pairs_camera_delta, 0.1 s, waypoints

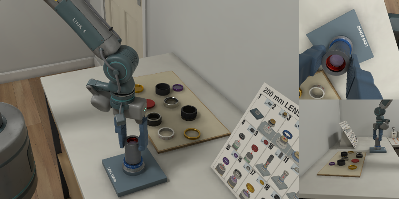R -70 122 1019, 0 84 54, -95 -18 28, 44. Base. Camera 757, 0 -85 -53

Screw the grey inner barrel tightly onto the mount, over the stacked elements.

position x=+5 y=-4 z=+6 rotation rx=+0.2 ry=+20.6 rz=+12.9 grip=-14 | base forward=+0 left=+0 turn_left=+0.0
